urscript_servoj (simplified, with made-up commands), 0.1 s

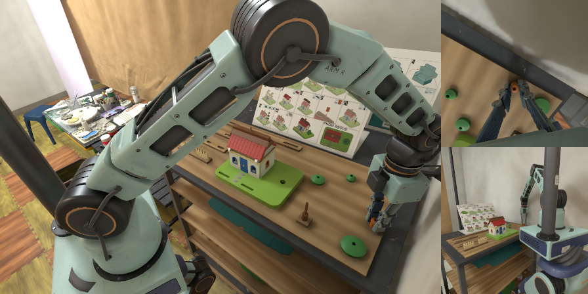R joints 23 48 9 84 -9 49 12, 578 -169 36, 0 0 -100, -40 -92 0, 19. Torso joints 309. Base. Camera 113 -353 598, 30 74 -61, 89 -45 -11
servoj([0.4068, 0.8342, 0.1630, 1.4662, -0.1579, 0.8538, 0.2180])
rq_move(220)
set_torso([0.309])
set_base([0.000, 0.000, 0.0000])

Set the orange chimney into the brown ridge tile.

servoj([0.4051, 0.8043, 0.1655, 1.4760, -0.1533, 0.8729, 0.2196])
rq_move(255)
